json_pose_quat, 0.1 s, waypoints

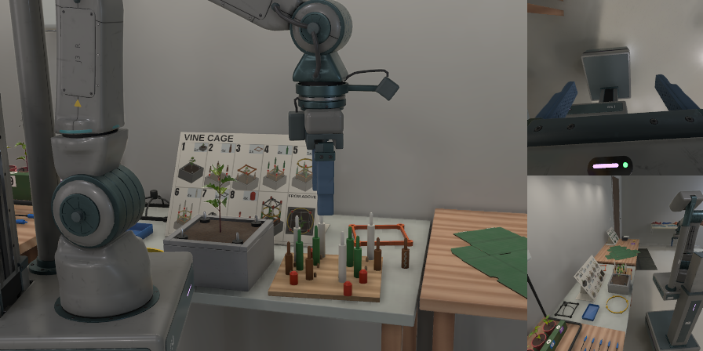R 399 -102 1122, 0 0 -100, 0 -100 0, 110. Base. Camera 343 -980 1367, -3 97 -24, 100 2 -3
{"arm": {"position": [0.399, -0.102, 1.122], "rotation": [0.000, -1.000, 0.000, 0.000], "gripper": 0.110}, "base": [0.000, 0.000, 0.000]}

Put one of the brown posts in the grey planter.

{"base": [0.001, 0.000, -0.008]}
